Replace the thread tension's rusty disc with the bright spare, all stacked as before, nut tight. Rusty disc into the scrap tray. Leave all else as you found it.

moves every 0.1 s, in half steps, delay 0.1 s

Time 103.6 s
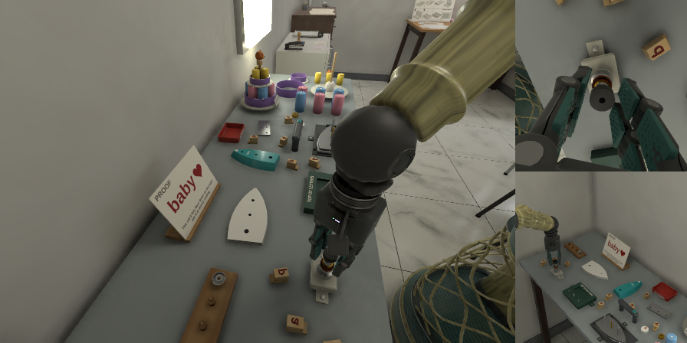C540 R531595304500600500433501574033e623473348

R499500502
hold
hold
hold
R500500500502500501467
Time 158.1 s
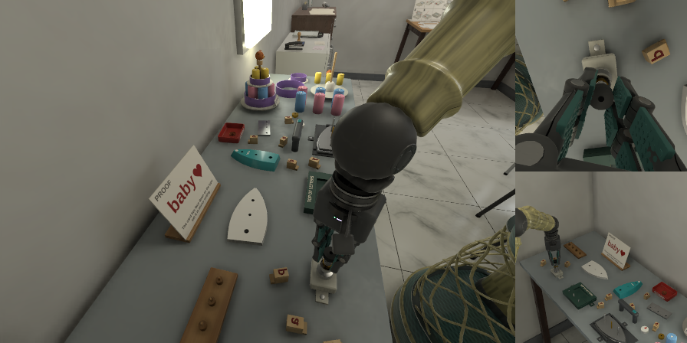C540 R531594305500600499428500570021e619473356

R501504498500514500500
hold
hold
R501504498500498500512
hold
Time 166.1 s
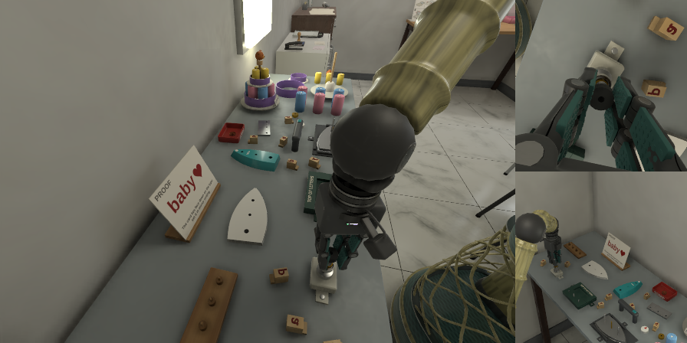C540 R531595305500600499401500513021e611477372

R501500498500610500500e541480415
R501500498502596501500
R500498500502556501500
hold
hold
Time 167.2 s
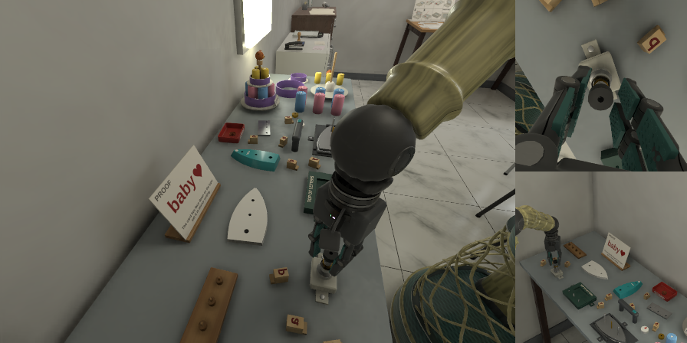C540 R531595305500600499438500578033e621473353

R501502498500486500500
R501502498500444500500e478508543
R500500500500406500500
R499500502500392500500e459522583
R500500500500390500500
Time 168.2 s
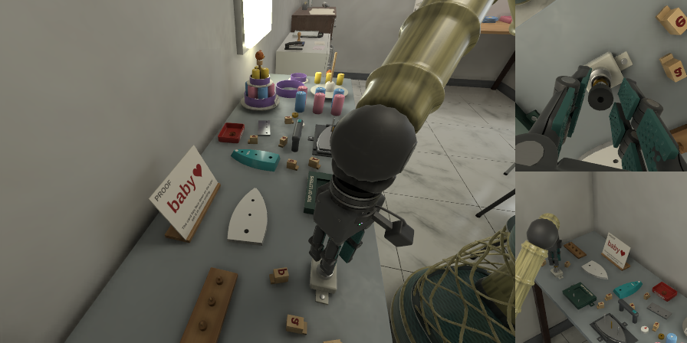C540 R531595305500600500426500433033e604485385

R500500500500392500500e461546560
R500500500500392500500
R503500499500390500500e466548547
R503500499502390501500
R500500500500390500500e469550540
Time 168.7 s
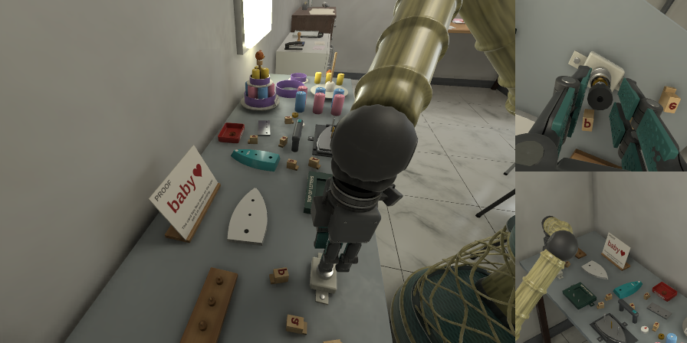C540 R531594305500600500509500400033e596495397

R501500498501390498500
R500502500500388500500e473548533
R500500500500388500500e474548531
R500500500500390500500
R500500500500392500500e479542522
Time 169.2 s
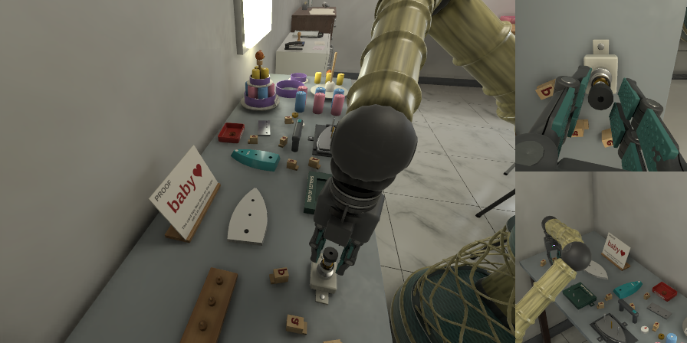C540 R531594305500600500590500457033e588507406

R501500498500392500500
R500500500500392500500e482540519
R501500498500394500500
R500500500500394500500e484538515
R500500500500394500500
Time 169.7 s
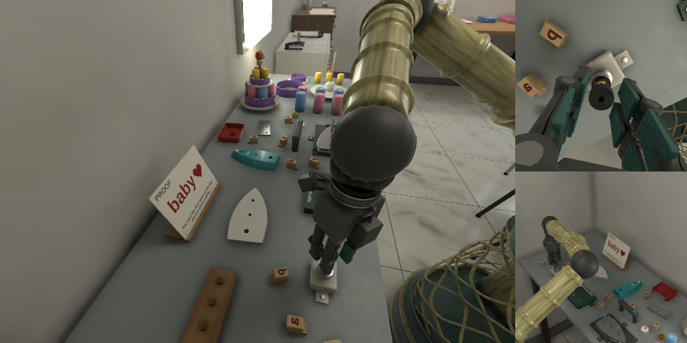C540 R531595305500600500584500554033e583518411

R500500500499396502500e484536514
R503500499500396500500
R500500500500396500500e488532510
R500500500502394501500
R500500500500394500500e489532507
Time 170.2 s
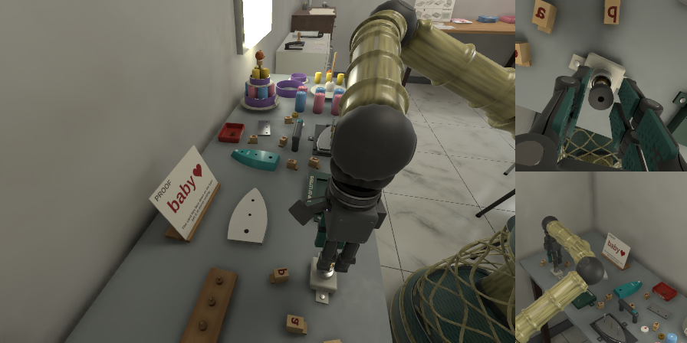C540 R531595305500600500502500600033e580527415

R503500499500396500500
R500500500500396500500e489530507
R500498500500394500500
R500500500500422500500e492522504
R501500498500464500500
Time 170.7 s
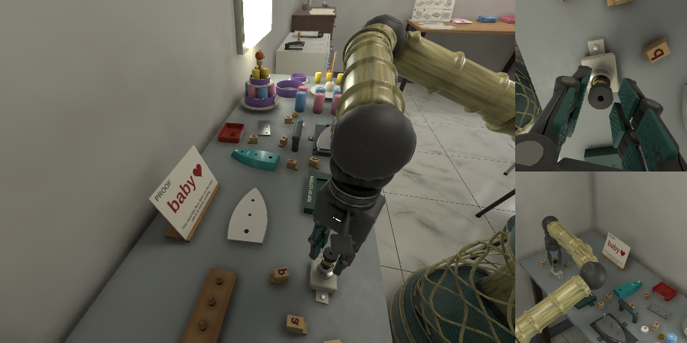C540 R531594305500600500419500558033e577534417

R501500498
hold
R502500501500502500467
hold
hold
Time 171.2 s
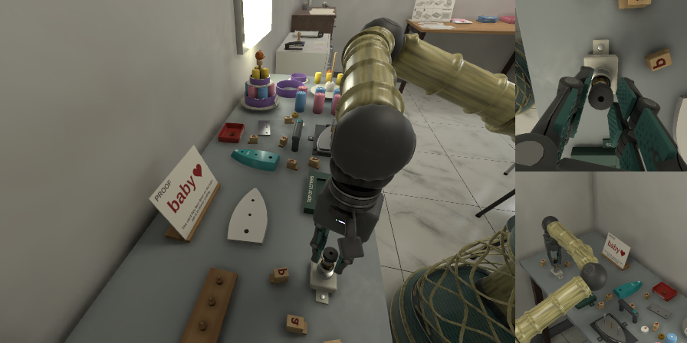C540 R531595305500600500415500552022e577536417

hold
hold
R500498500500528500500
R500498500500570500500e506482496
R500500500500596500500
R500500500500604500500e508474495
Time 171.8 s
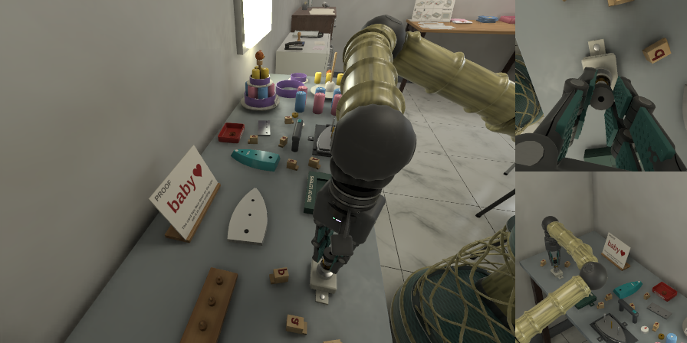C540 R531595305500600500436500577021e578532416

R500500500500606500500
R500500500500604500500e510472491
R500500500500606500500
R500500500500606500500e512472491
R500500500500604500500
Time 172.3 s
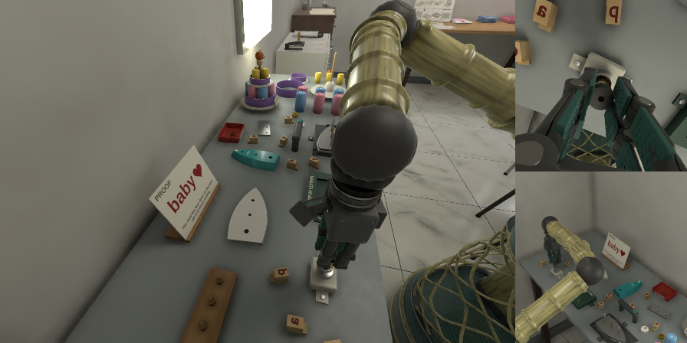C540 R531595305500600500529500596021e581525414

R500500500500606500500e512468490
R500500500500606500500
R500500500500606500500e514466486
R500500500500606500500
R500500500500606500500e515464482
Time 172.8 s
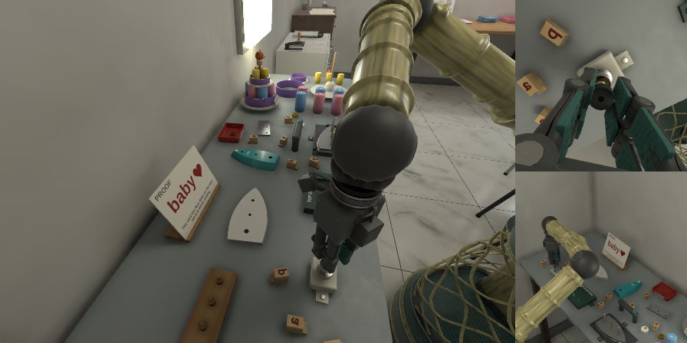C540 R531595305500600500596500528021e585515411

R500500500500610500500
R501500498500612500500e519460477
R501500498500610500500
R501500498500610500500e522460474
R500500500500610500500
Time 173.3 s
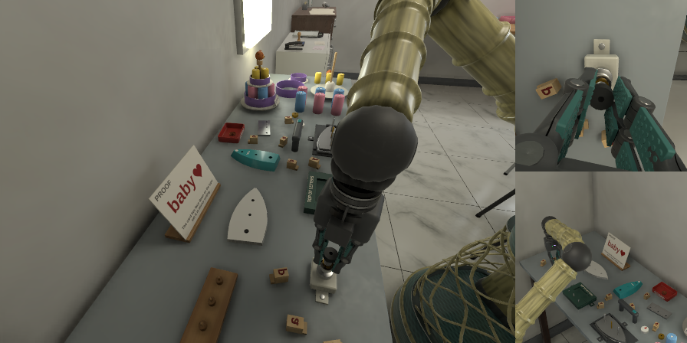C540 R531595305500600500580500441021e589506406

R500500500500612500500e525456466
R501500498500610500500
R501500498500610500500e529454461
R501500498500612500500
R501500498500610500500e534454453
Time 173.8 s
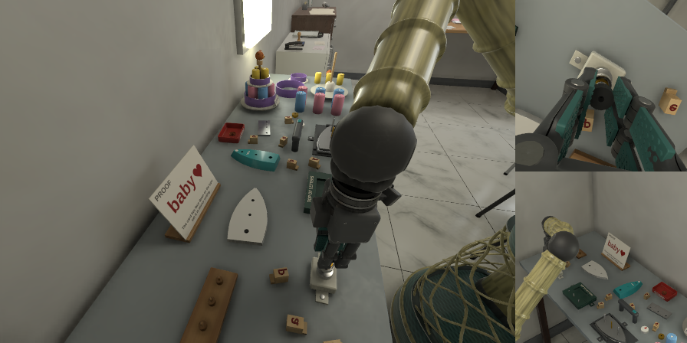C540 R531595305500600500489500401021e596495397

R501500498500610500500
R501500498500610500500e537456443
R501500498500610500500
R501500498500610500500e538460435
R501500498502610501500
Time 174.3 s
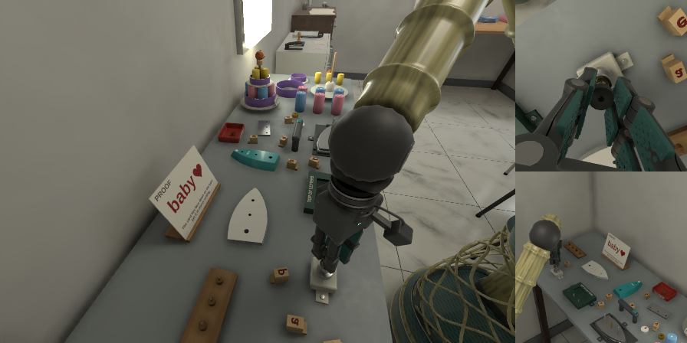C540 R531595305501600499409500458021e605483382

R501500498502610501500e540468425
R501500498502610501500
R501500498502610501500e543476416
R501500498502602501500
R501500498502564501500
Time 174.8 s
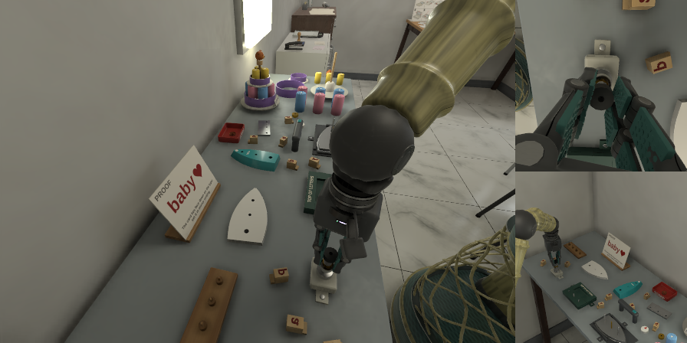C540 R531595305500600499418501557021e616475362

R500500500502522501500
hold
hold
R501500498502500501512
hold
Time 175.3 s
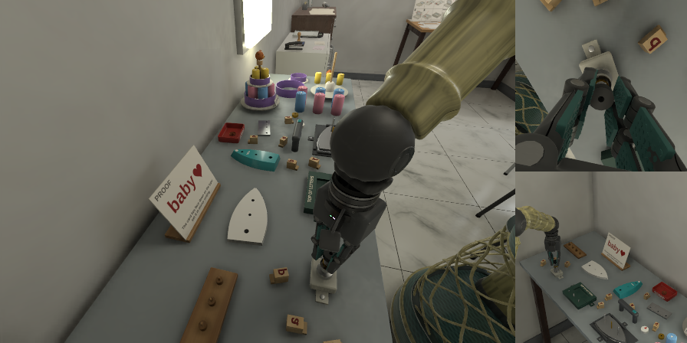C540 R531595305500600499437501578021e620473355

hold
R500498500
R500500500500474500500e489504526
R500500500500430500500
R499500502500400500500e461518579
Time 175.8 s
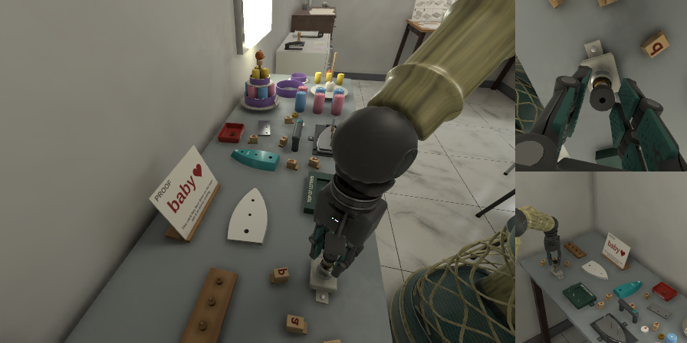C540 R531595304500600500427500568033e619473356

R500500500500390500500
R500500500500390500500e456530580
R500500500500390500500
R500500500500390500500e458538574
R502500501501390498500
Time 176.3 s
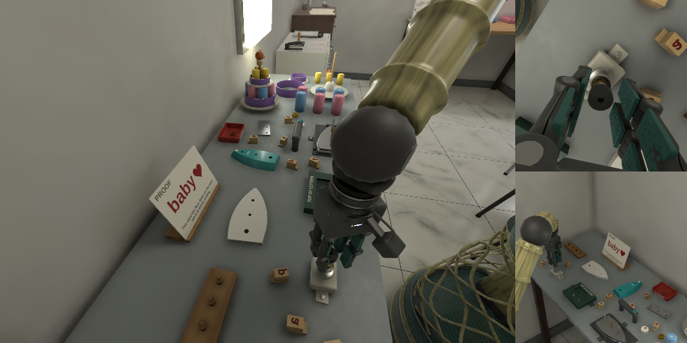C540 R531595305500600500404500473033e608480377

R500502500501392498500e460544564
R501500498500390500500
R500500500500390500500e465548555
R501500498500390500500
R500500500500390500500e466550547
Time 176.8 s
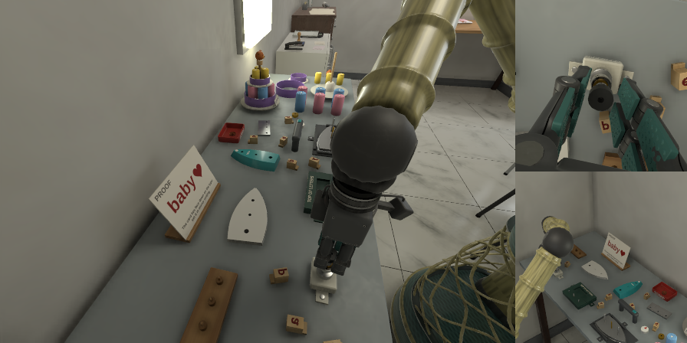C540 R531595305500600500474500403033e598491394

R500500500500390500500
R500500500500390500500e472548537
R501500498500390500500
R501500498500390500500e475546529
R501500498500390500500
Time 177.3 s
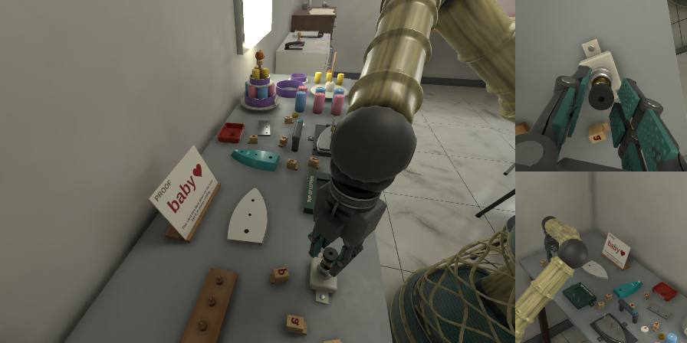C540 R531595305500600500570500428033e590504404

R500502500500390500500e479544524
R502500501502390501500e479544522
R502500501502392501500
R500500500500392500500e481538517
R500500500500394500500
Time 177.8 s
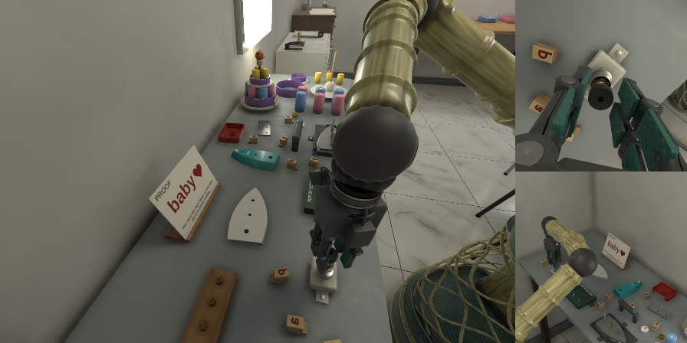C540 R531595305500600500597500523033e585515410

R500500500500394500500e484536514
R501500498500396500500
R501500498500396500500e486536510
R500500500500394500500
R500500500500394500500e488532509
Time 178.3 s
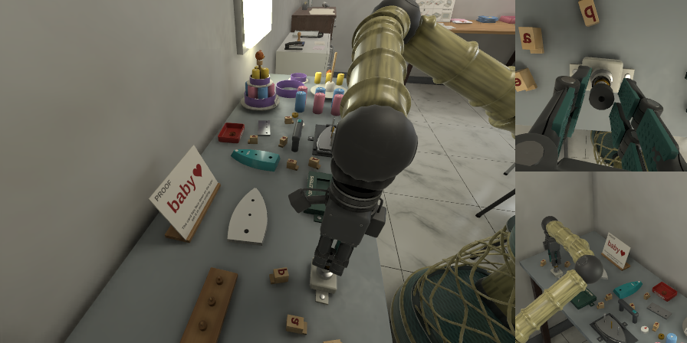C540 R531595305500600500535500594033e581525414

R500498500502394501500e488532509
R503500499502396501500
R500500500500396500500e491528507
R500500500500394500500
R500500500500398500500e492526505
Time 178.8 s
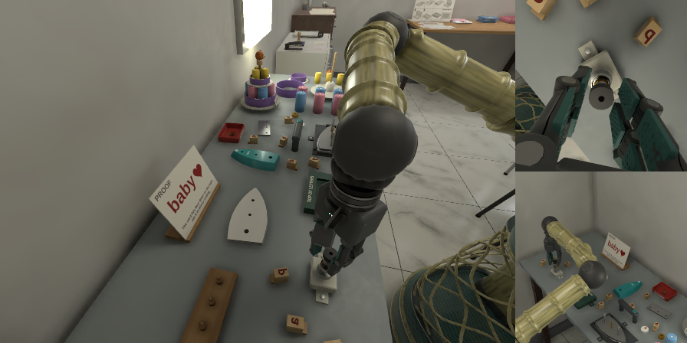C540 R531595305500600500441500581033e578533416

R501500498500436500500
R501500498500476500500
hold
hold
R500500500500500500467
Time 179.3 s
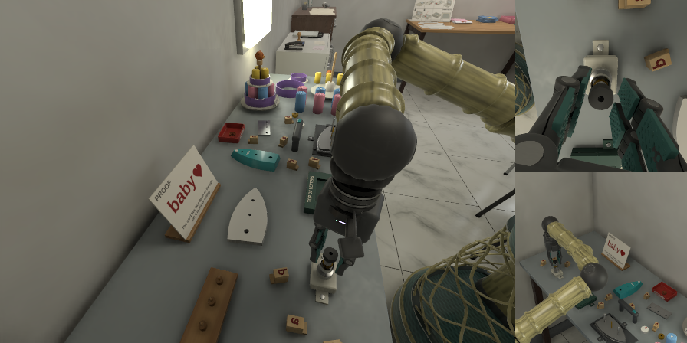C540 R531595305500600500415500552033e577536417

hold
hold
hold
R500500500500504500500
R500500500500540500500e503492499
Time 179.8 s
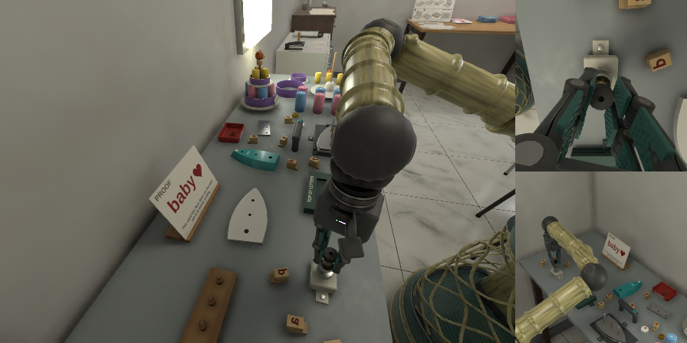C540 R531595305500600499415500552021e577536417

R500500500500580500500
R500500500500600500500e508476495
R500500500500604500500
R500500500500606500500e508474495
R500500500500606500500
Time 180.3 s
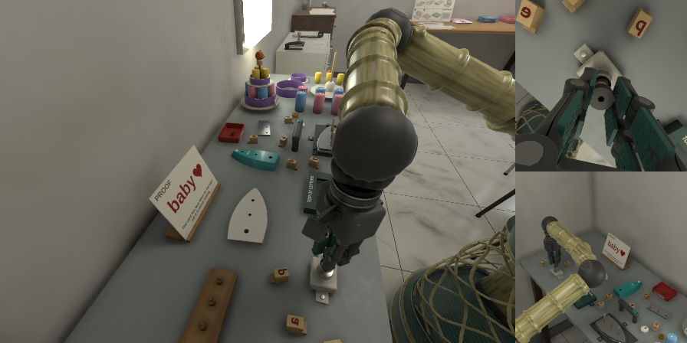C540 R531595305499600500476500597021e578531416

R500500500498606499500e509474493
R500500500498606499500
R500500500498606499500e512470491
R501500498500604500500
R501500498500604500500e513470488
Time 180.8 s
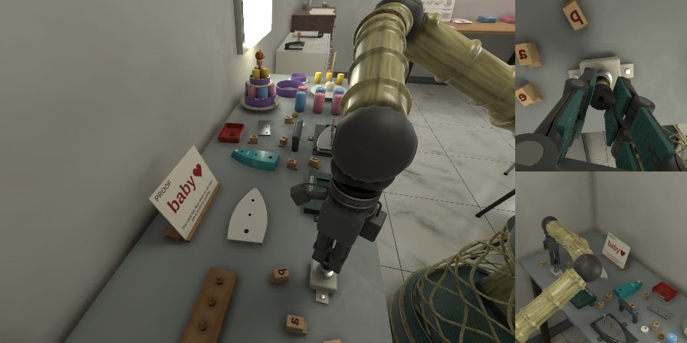C540 R531595305500600500568500573021e581523414

R501500498500606500500
R501500498500608500500e516466486
R501500498500608500500
R501500498500608500500e517462483
R501500498500610500500
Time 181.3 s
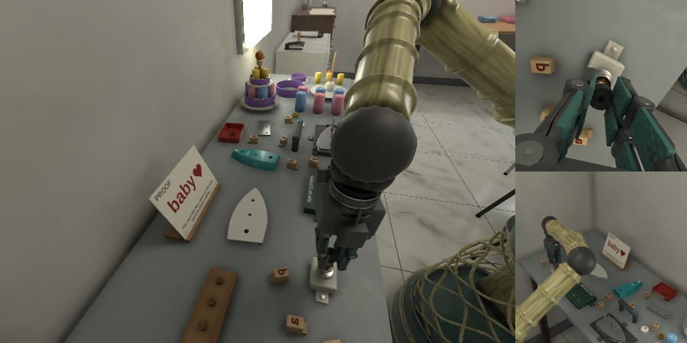C540 R531595305500600500598500482021e585514409

R501500498500610500500e521460478
R501502498500610500500
R501502498500610500500e523458472
R501502498500610500500
R501502498500610500500e527454465
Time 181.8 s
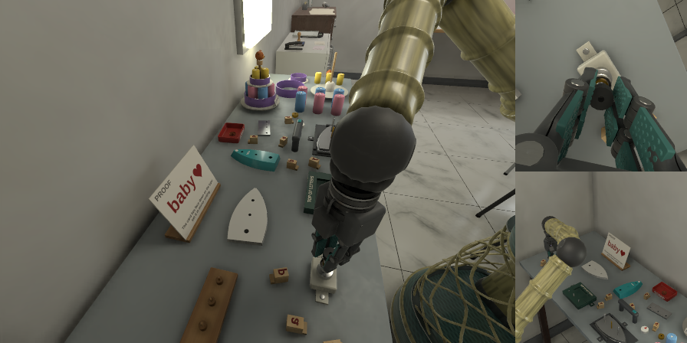C540 R531595305501600500524500403021e593500401

R501502498500610500500
R501502498500610500500e530456458
R501502498500610500500
R501502498500610500500e534456448
R501502498500610500500e535458445
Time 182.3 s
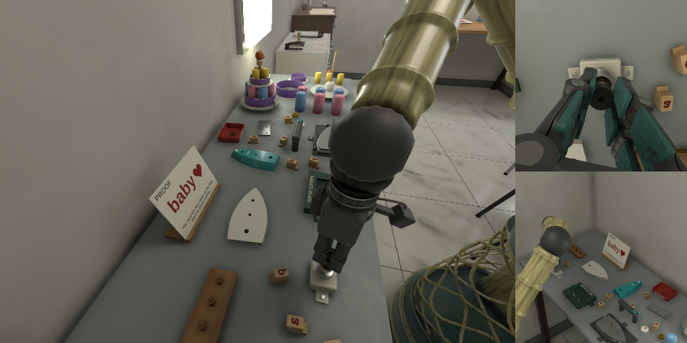C540 R531595305501600499437500423021e599490392

R501502498502610501500e537458439
R501502498502612501500
R501502498502612501500e541462428
R501502498500612500500
R501500498500612500500e542470419
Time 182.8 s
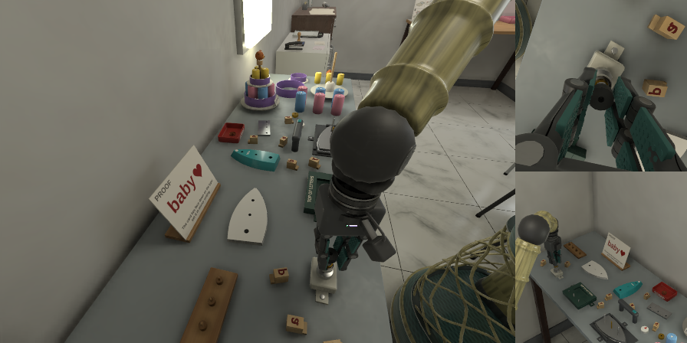C540 R531595305500600500401500514022e609479375

R500500500502614501500
R500500500502598501500
R500498500502556501500
hold
R500498500
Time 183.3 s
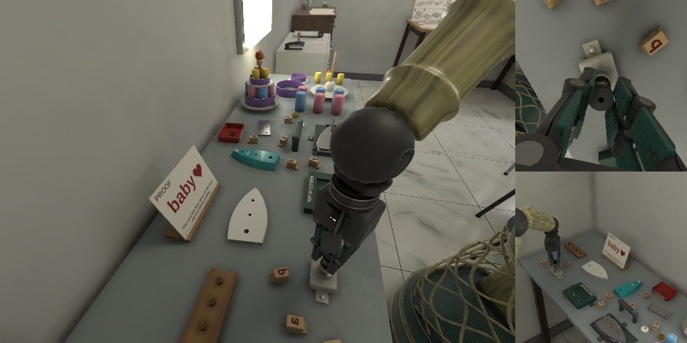C540 R531595305500600500436500577022e618474357

hold
R500498500500504500518
hold
hold
hold
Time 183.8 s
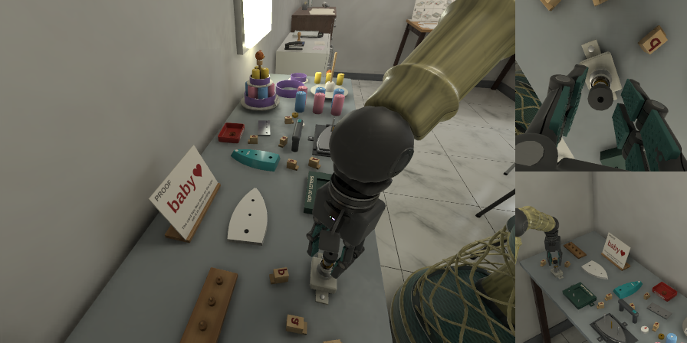C540 R531595305500600499437501578040e619473356

R501492498
R502468501e528486476
R502444501500500500520e548478456
R501424498e557476448
R501422498e554480451
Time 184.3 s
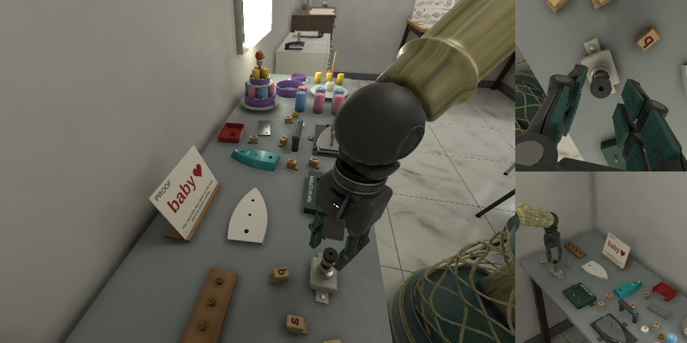C540 R531584305500600499437501578056e627470349

R500434500e543484464
R500454500502500501500
R500478500
hold
R498500499
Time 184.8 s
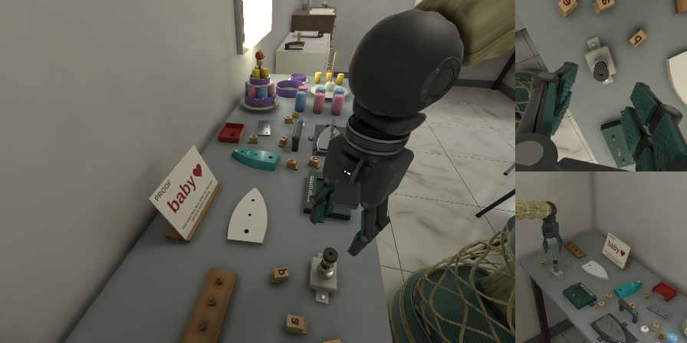C540 R531574305500600500437500578060e634467344

hold
R500500500
hold
hold
hold
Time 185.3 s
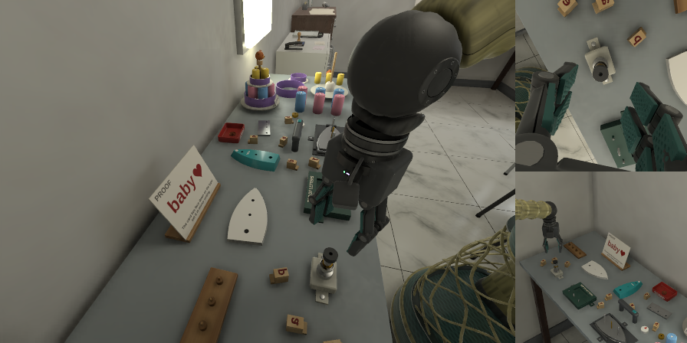C540 R531574305500600500437500578060e634467344

hold
hold
hold
hold
hold
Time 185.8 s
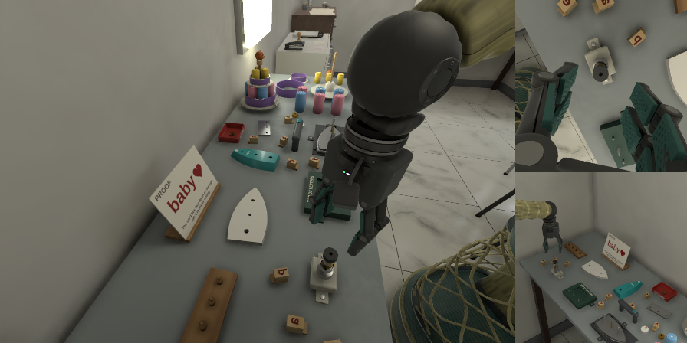C540 R531574305500600500437500578060e634467344

done
